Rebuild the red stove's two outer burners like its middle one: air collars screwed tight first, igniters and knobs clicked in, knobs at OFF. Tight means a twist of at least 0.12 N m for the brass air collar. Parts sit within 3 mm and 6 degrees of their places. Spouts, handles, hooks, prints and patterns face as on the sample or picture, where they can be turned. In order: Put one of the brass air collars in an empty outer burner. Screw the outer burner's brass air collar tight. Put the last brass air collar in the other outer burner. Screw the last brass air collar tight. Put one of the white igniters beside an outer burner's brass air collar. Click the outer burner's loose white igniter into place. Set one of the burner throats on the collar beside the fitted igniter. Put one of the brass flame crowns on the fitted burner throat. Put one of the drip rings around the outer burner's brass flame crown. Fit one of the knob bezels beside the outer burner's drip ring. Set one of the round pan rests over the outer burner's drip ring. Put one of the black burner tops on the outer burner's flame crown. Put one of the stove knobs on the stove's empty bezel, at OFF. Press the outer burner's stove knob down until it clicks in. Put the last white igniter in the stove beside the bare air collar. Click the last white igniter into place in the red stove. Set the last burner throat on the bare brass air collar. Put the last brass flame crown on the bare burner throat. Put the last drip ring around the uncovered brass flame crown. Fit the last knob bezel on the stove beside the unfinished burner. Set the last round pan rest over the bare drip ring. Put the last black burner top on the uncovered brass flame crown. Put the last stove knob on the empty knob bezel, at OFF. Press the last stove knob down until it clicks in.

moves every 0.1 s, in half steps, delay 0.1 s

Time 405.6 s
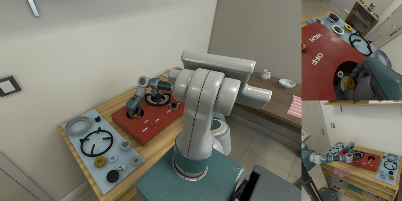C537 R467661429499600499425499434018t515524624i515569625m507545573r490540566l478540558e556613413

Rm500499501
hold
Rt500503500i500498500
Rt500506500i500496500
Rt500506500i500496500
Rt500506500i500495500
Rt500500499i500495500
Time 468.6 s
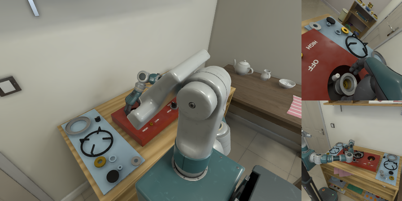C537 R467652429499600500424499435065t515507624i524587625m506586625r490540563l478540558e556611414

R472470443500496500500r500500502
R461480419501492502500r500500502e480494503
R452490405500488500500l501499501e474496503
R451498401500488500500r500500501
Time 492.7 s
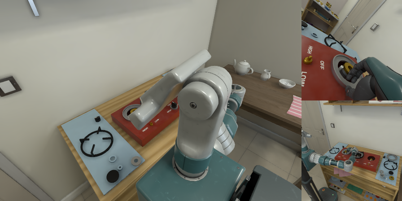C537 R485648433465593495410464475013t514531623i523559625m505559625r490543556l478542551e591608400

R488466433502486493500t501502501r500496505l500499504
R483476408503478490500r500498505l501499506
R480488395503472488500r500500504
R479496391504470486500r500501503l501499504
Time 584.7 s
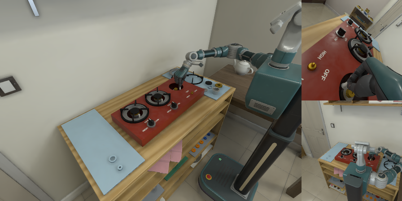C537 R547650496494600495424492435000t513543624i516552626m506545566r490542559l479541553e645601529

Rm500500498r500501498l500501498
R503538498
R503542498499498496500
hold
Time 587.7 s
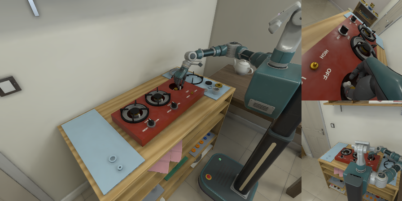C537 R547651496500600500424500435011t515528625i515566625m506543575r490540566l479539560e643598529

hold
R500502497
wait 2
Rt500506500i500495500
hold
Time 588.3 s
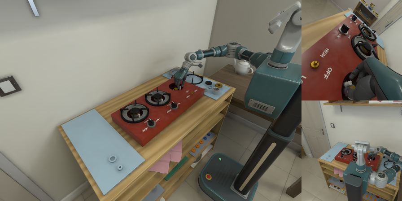C537 R547652496499600500424500435011t515528625i515566625m506543574r490540566l479539560e643599529

Rt500506500i500495500
Rt500506500i501495500
Rt500505500i501495500
Rt500506500i501495500
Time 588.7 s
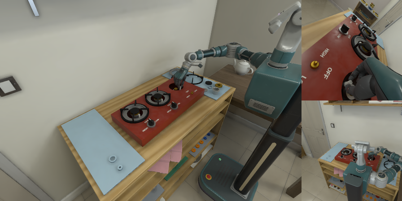C537 R547652496499600500424500435001t515535625i516560626m506543574r490540566l479539560e643599529

Rt500504498i500496498m500500499
Rt501508497i501492497m500500497r500500497l500501498
Rt501510496i501490496l501500497
Rm500500497r500500497l501501497
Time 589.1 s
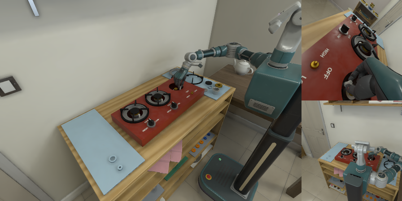C537 R547652496500600500424500435000t515536625i516559625m506544573r490540565l478539559e643599529

Rt501511497i502490497m500500497r500500497l501501498
Rm500500497r500500497l501500498
Rm500500497r500500497l500500498
R500496497
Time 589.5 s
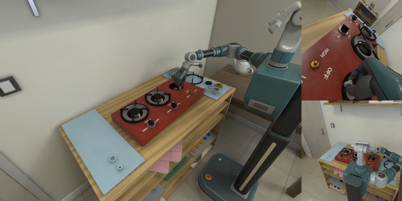C537 R547652496500600500424500435000t515537625i516559626m506544569r490540561l479540555e643599529

R500494497m500500497r500501497l500500498
R500494497
R500492497m500500497r500501497l500501498
R500490497
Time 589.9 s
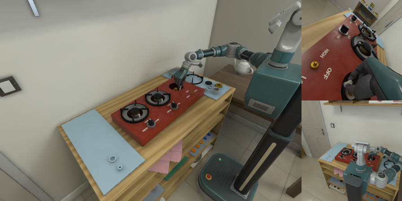C537 R547652496500600500424500435000t515537625i516559626m506544566r490541558l479540553e643599529

R500488497m500500497r500501498l500501498
R500484497
R500482497
R500482497t502510496m500501499r499502500l500501500
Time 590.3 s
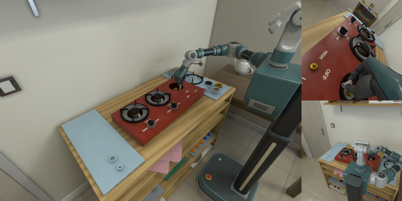C537 R547649496499600500424500435000t515537625i516559626m506544563r490542556l478541551e643598529

R499484496
R499484496
R502486496
R502490496
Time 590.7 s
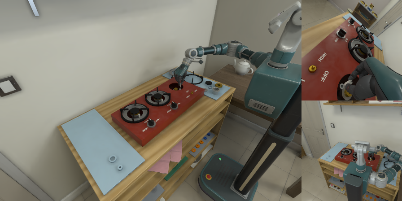C537 R547645496499600500424500435000t516537624i516559626m506545562r490543556l478542551e643596529

R500494497
hold
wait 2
R500500497
R500504497500500503500
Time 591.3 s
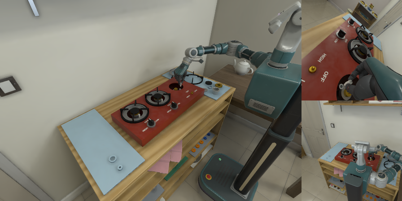C537 R547644496499600500424500435000t516537624i516559626m506545562r490543556l478542551e643596529

R502508499498500504500
R502508499498500504500
R502508499496500505500
R500510497496500505500
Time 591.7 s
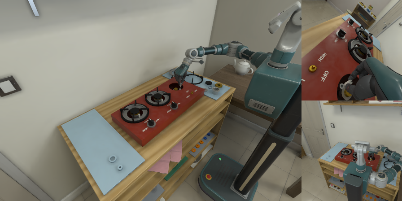C537 R547646496497600499424497435000t516537624i516559626m506545562r490543556l478542551e645597529

R502512499498500507500e512506503
R502510499e512506503
R502508499498500504500e506512501
R500508497e508512501
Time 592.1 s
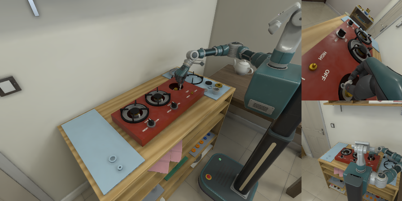C537 R548648496493600497424493435000t516537624i516559626m506545562r490543556l478542551e647599530

R500510497500500503500e503506500
R500512497
R500510497
R500510497
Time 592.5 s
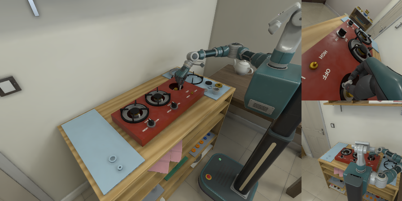C537 R547650496491600496425491435000t516537624i516559626m506545562r490543556l478542551e648600530

R500508497
R500508497
R500506497
hold
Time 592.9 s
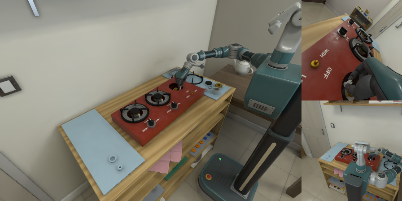C537 R547652496491600496425491435000t516537624i516559626m506545562r490543556l478542551e648602530

R500500497
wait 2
Rt501505499i501494498
Rt500499500i500499500
Ri500501500
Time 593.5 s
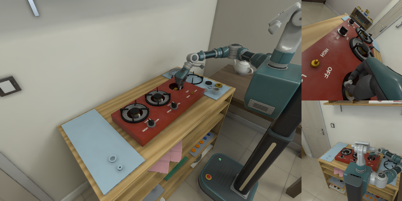C537 R547653496491600496425491435000t516537624i516559626m506545562r490543556l478542551e648602530

Rt500499500i500502500
Rt500498500i500502500
Rt500497500i499503500
Rt500496500i499504500
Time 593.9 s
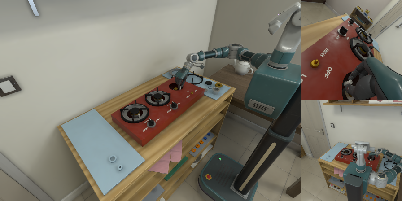C537 R547653496491600496425491435003t516535624i516561626m506545562r490543556l478542551e648602530

Rt500496500i499502500m500500502r500500503l500499501
Rm500499507r500498506l501497503
Rm500499505r500499503l501497504
R500494497m500498505r500498505l501499505
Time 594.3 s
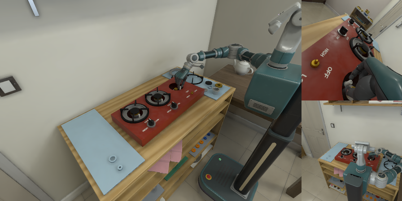C537 R548653496491600496425491435009t515530624i515564626m507544565r490543559l478541553e648602530

R500486497499500498500m500500505r500498504l500500504
R499478496499500496500m500500505l500500503
R496476495501500494500m500501504r500500502
R496482495r500500502l501500502
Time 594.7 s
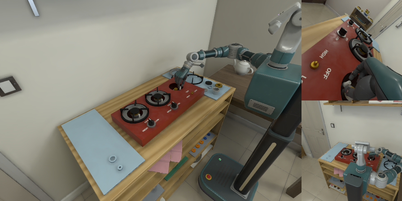C537 R548650496493600496425492435008t515530624i515564626m507543572r490540564l478539558e647601530

R498492494500500497500
R500496497
hold
hold
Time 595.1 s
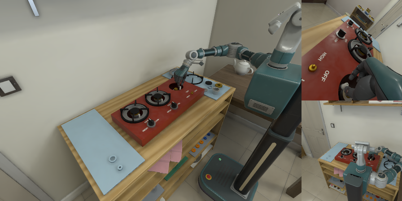C537 R547648496495600496424494435008t515530624i515564626m507544574r490540566l479539560e646599529

R500500497
Rt499503500i500496500
Rt500505500i501493500
hold
Rt500505500i501493500
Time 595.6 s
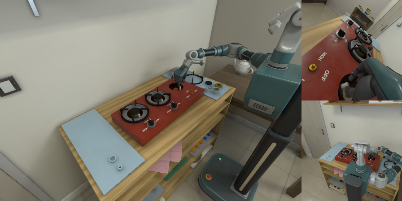C537 R547648496495600496424494435005t515532624i516561626m507544574r490540566l479539560e646599529

Rt500504500i501493500
Rt500504500
Rt500505500i500496499
R500504497t500505500
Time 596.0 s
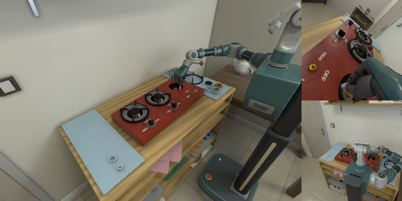C537 R547648496495600496424494435000t515538624i517552626m507544574r490540566l479539560e646599529

R500510497i500499500
R500512497t500505498i501495498m500500499r500500499l500500499
R500510497m500500498r500500497l500500498
R500512497t501508497i502490497m500500497l500500497
